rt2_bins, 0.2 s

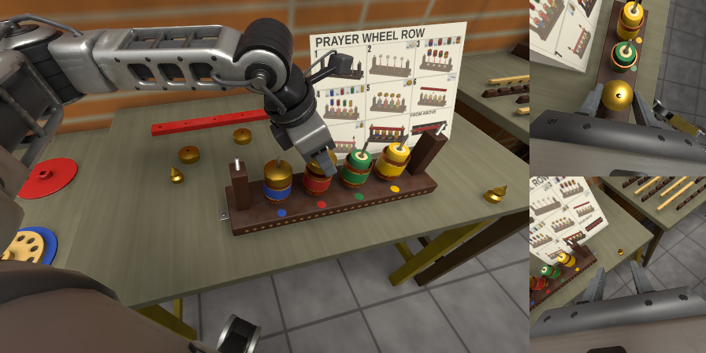R 414 -338 1017, 70 10 -71, 15 -99 0, 43. L 427 47 881, 29 -41 -86, -81 -59 0, 51. Base. Head 22 49. Camera 112 30 1168, 61 25 -75, 38 -93 0

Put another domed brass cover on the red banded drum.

0 128 128 128 128 128 128 154 128 128 123 128 128 128 146 128 128 128 128 128
